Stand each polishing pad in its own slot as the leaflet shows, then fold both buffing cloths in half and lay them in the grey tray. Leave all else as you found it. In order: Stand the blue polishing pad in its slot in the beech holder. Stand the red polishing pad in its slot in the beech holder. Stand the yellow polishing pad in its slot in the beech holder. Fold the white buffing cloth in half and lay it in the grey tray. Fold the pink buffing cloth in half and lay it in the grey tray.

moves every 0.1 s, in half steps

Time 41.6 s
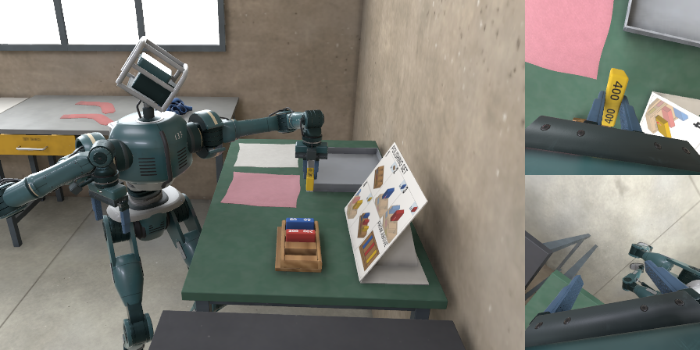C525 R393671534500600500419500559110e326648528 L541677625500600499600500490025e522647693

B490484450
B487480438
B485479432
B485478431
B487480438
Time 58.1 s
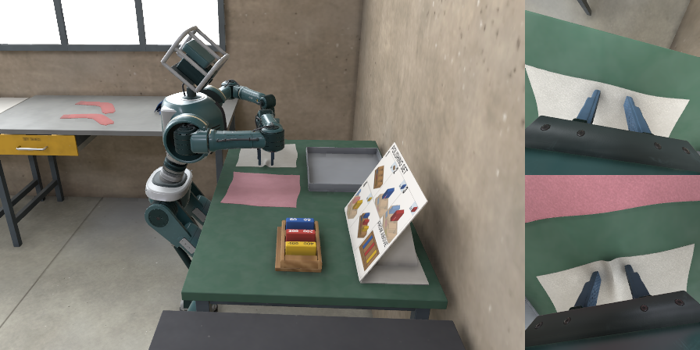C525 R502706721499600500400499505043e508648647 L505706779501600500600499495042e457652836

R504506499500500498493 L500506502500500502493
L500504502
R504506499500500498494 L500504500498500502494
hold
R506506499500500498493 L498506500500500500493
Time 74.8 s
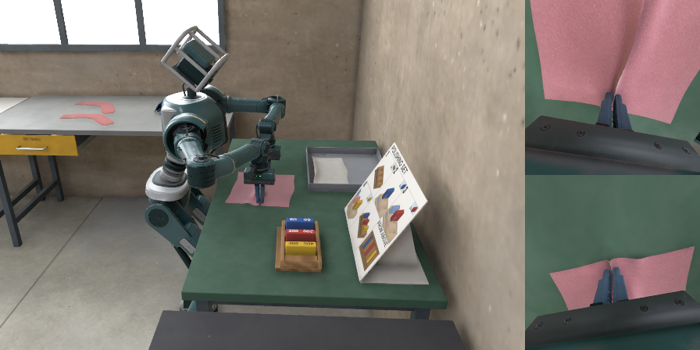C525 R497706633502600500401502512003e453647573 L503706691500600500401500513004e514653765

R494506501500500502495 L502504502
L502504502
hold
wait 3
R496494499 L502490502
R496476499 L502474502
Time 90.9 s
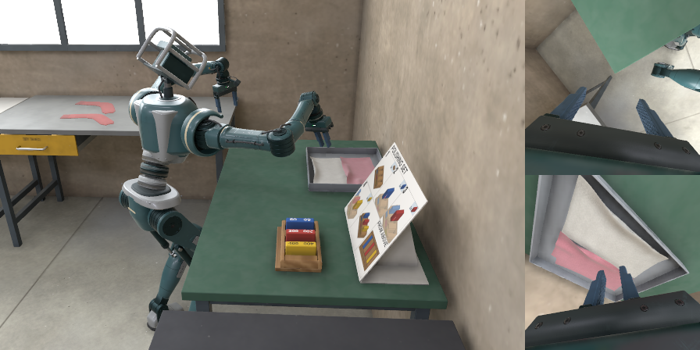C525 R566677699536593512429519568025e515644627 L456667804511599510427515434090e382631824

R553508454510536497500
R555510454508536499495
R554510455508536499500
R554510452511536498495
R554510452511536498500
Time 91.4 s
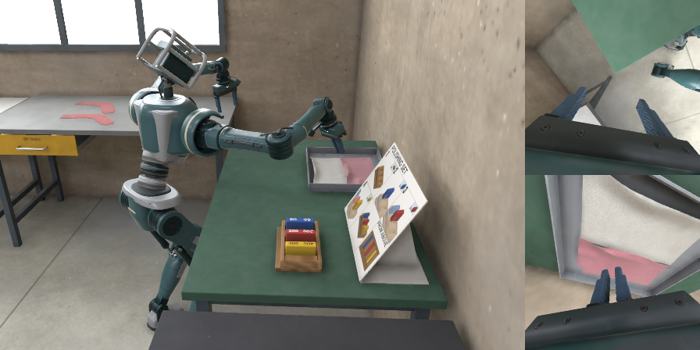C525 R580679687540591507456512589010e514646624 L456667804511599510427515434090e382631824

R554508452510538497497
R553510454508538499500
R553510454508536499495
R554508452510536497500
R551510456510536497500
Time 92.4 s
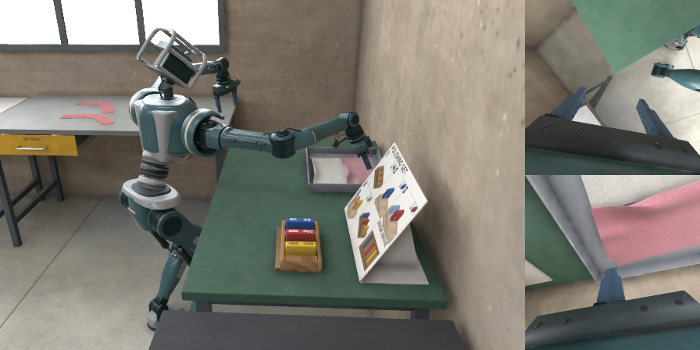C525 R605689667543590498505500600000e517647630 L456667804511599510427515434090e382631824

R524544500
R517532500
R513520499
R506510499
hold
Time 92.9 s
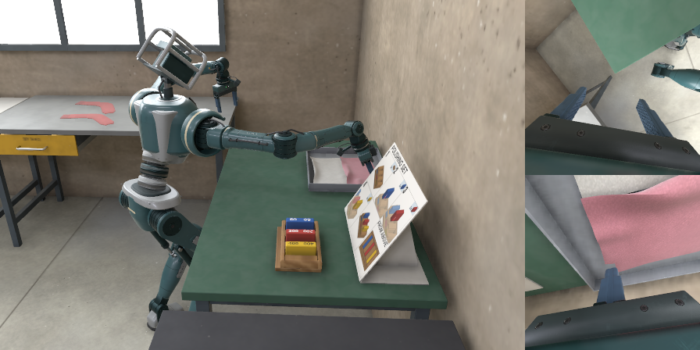C525 R609697667543590498505500600000e519649634 L456667804511599510427515434090e382631824

R500500500
hold
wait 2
R505508496
R509518491
R511524491
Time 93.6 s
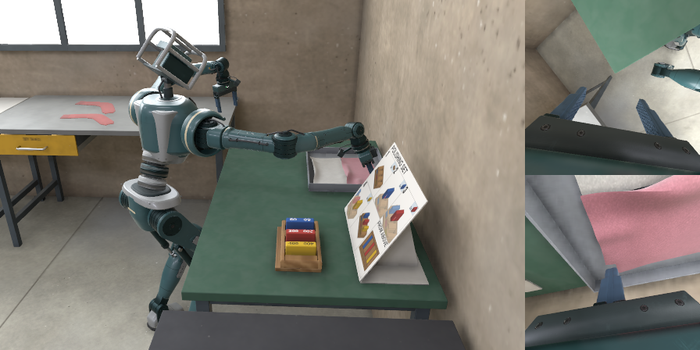C525 R610699667544590498505500600000e519650634 L456667804511599510427515434090e382631824

R511526491
R509522494
R502518497
R500514500
R500510500
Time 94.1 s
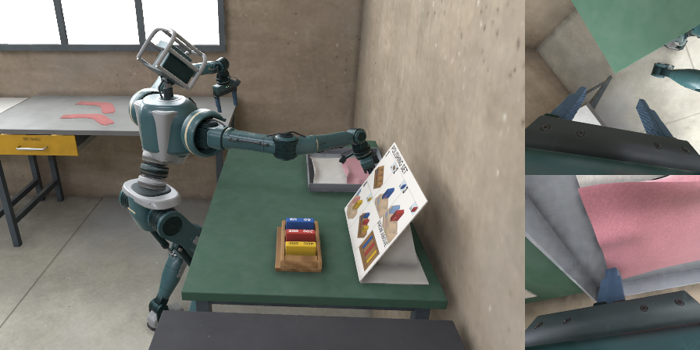C525 R612704665544590498505500600000e520651635 L456667804511599510427515434090e382631824

hold
R500502500
hold
hold
R500502500
R500504500
R500506500
R500508500
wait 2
R503506500
R507506500
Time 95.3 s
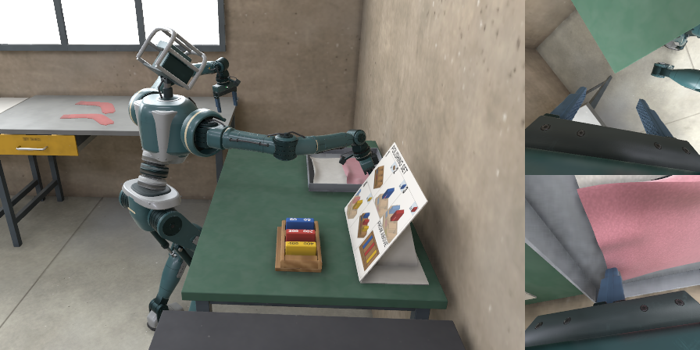C525 R612705665544590498505500600000e520652635 L456667804511599510427515434090e382631824

R514508500
R519506501
R522506501
R523506502
R522506503
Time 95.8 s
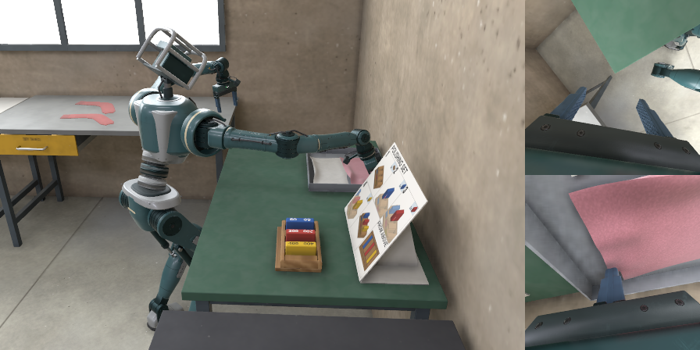C525 R616705666544590498505500600000e522652641 L456667804511599510427515434090e382631824

R524506505
R523506506
R521506508
R515506506
R509506504
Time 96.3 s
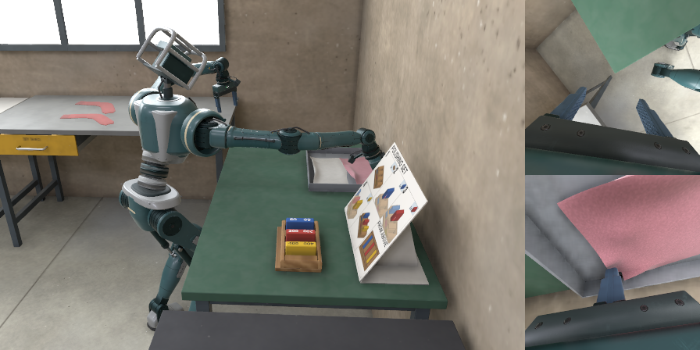C525 R621705667544590498505500600000e524652652 L456667804511599510427515434090e382631824

hold
hold
hold
R500498500
R498494499
R494482498
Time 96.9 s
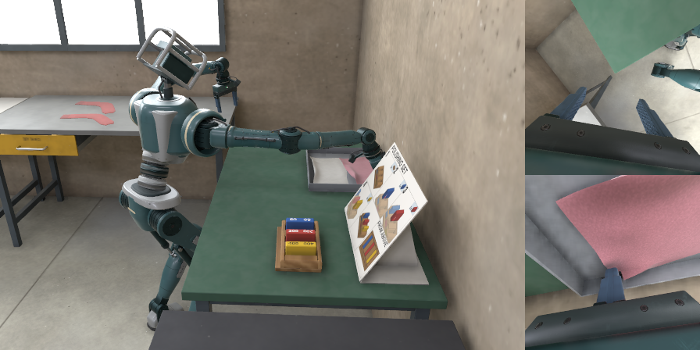C525 R621704667544590498505500600000e524652652 L456667804511599510427515434090e382631824

R487468498
R476454495
R467452494
R469458495
R478470497
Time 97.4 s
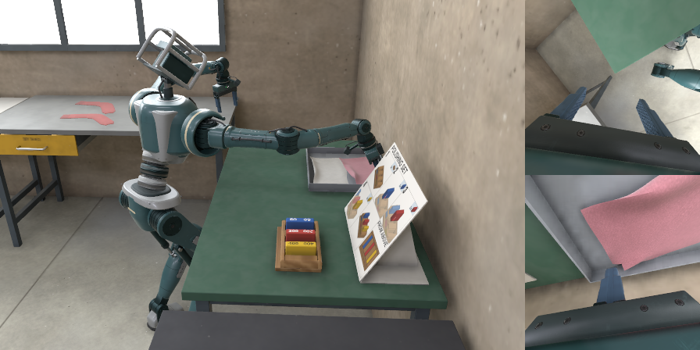C525 R615694666544590498505500600000e522648640 L456667804511599510427515434090e382631824

R490484500
hold
R500500500
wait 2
R493490500500500500514
R486480500500500500520
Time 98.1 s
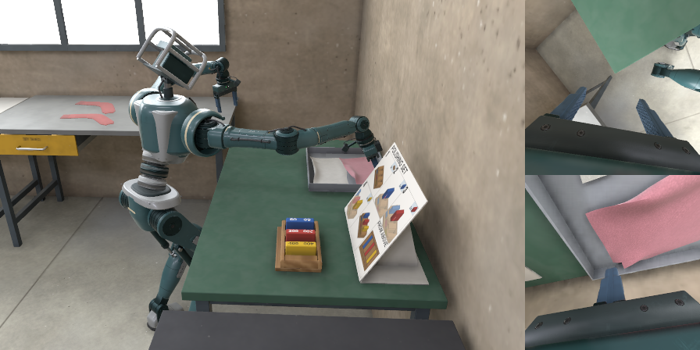C525 R614692666544590498505500600000e521647638 L456667804511599510427515434090e382631824

R473462500
R460448501499500502526
R447444502
R437448499499500504523
R423458494501500508500
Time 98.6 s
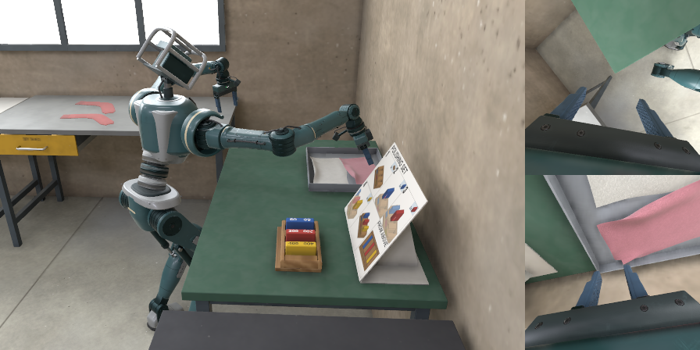C525 R602679667543590498505500600045e517645629 L456667804511599510427515434090e382631824

R411466493502500511522
R405472491501500513500
R403476492500500514522
R403476492500500514500
R403476492500500514514
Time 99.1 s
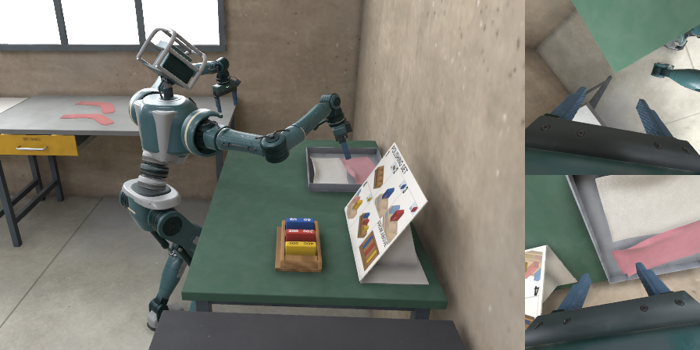C525 R578671665534594498505500600082e509645617 L456667804511599510427515434090e382631824

R404476493501500513500
R411478493501500513500
R433482494500500510500
R455488495500500510500
R478496499
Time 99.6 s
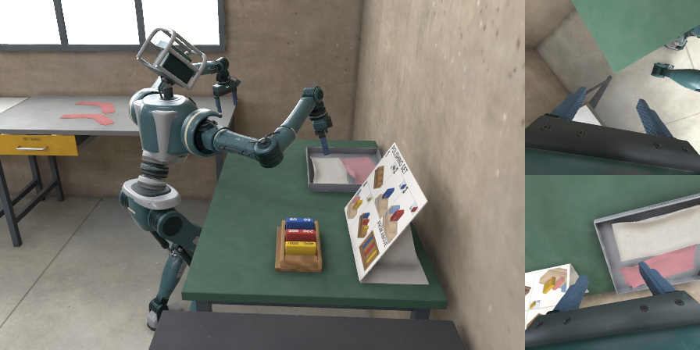C525 R560666663526596498505500600090e504647611 L456667804511599510427515434090e382631824

R492500501500500503500
hold
hold
hold
hold
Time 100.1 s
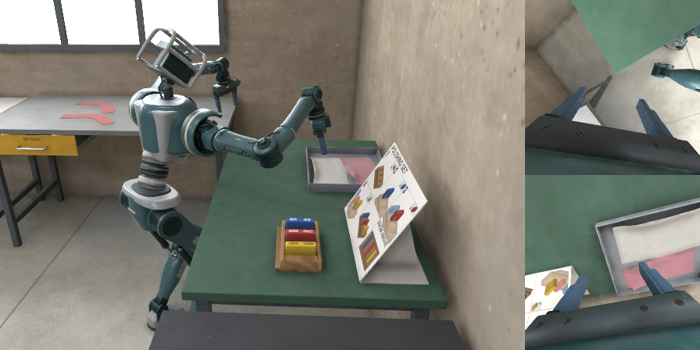C525 R558666663525597499505500600090e504647611 L456667804511599510427515434090e382631824

hold
hold
hold
hold
hold
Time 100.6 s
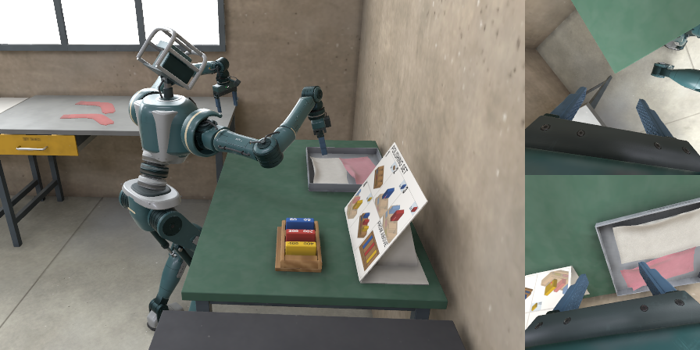C525 R558666663524597499505500600090e504647611 L456667804511599510427515434090e382631824

done
